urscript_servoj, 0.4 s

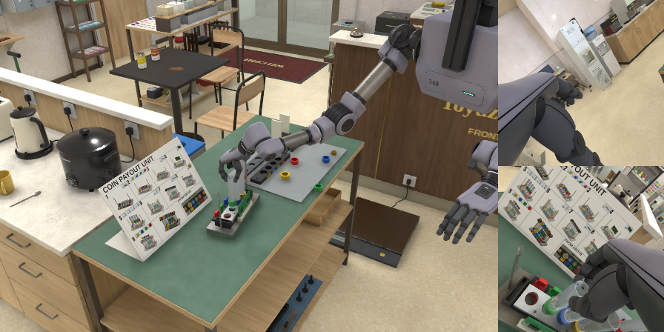R joints 38 11 50 -22 -68 59, 637 -468 196, 0 0 -100, 50 -86 0, 18, tips 15 30 124, 22 64 125, 5 63 125, -12 43 56, -28 41 51. L joints 0 12 138 7 -80 11, 470 293 367, 34 -3 -94, -94 -3 -33, 96, tips 15 12 123, 26 -105 124, 5 -106 125, -16 -106 122, -40 -102 103. Torso joints 669. Base. Camera 1389 680 1116, -50 -68 -53, -80 60 -3
servoj([0.6632, 0.1949, 0.8810, -0.3876, -1.1809, 1.0341]) # right
rq_move(208) # right
set_thumb([0.015, 0.030, 0.124]) # right
set_index([0.022, 0.064, 0.125]) # right
set_middle([0.005, 0.063, 0.125]) # right
set_ring([-0.012, 0.043, 0.056]) # right
set_little([-0.028, 0.041, 0.051]) # right
servoj([0.0004, 0.2030, 2.4020, 0.1244, -1.4044, 0.1912]) # left
rq_move(0) # left
set_thumb([0.015, 0.012, 0.123]) # left
set_index([0.026, -0.105, 0.124]) # left
set_middle([0.005, -0.106, 0.125]) # left
set_ring([-0.016, -0.106, 0.122]) # left
set_little([-0.040, -0.102, 0.103]) # left
set_torso([0.669])
set_base([0.000, 0.000, 0.0000])

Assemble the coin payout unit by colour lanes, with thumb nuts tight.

servoj([0.6603, 0.1963, 0.8793, -0.3879, -1.1750, 1.0368]) # right
rq_move(248) # right
set_thumb([0.018, 0.054, 0.116]) # right
set_index([0.021, 0.051, 0.121]) # right
set_middle([0.005, 0.052, 0.121]) # right
set_base([0.000, 0.000, -0.0001])
